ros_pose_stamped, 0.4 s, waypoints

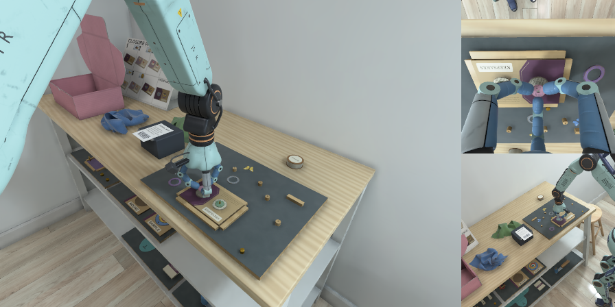R 449 1 40, 0 0 -100, 76 65 0, 18, tips 0 -16 133, 15 8 133, -15 8 133. Base. Camera 3 -250 483, 78 31 -54, 39 -92 3
pose: {position: {x: 0.4486, y: 0.0007, z: 0.0403}, orientation: {x: -0.420, y: -0.907, z: -0.001, w: 0.002}}
gripper: {position: 0.0178}
thumb: {thumb_x: 0.0000, thumb_y: -0.0165, thumb_z: 0.1325}
index: {index_x: 0.0153, index_y: 0.0083, index_z: 0.1327}
middle: {middle_x: -0.0147, middle_y: 0.0081, middle_z: 0.1328}
base: {forward: 0.0000, left: 0.0000, turn_left: 0.000}

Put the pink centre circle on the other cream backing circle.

pose: {position: {x: 0.4486, y: 0.0008, z: 0.0293}, orientation: {x: -0.420, y: -0.907, z: -0.002, w: 0.003}}
gripper: {position: 0.0029}
thumb: {thumb_x: 0.0000, thumb_y: -0.0085, thumb_z: 0.1275}
index: {index_x: 0.0033, index_y: 0.0023, index_z: 0.1247}
middle: {middle_x: -0.0028, middle_y: 0.0011, middle_z: 0.1246}
base: {forward: -0.0006, left: 0.0000, turn_left: 0.000}
